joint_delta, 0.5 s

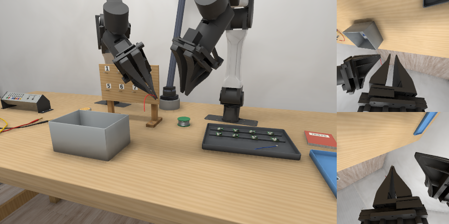R joints 45 41 54 33 71 25, 435 171 1005, 30 75 -59, -58 63 51, 2. L joints -1 3 92 62 66 -11, 397 241 1017, 37 -41 -84, 33 90 -29, 13. Camera 876 430 1117, -86 -43 -29, -44 90 -1

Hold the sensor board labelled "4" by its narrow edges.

R500500500500500500498 L413408679507588515500
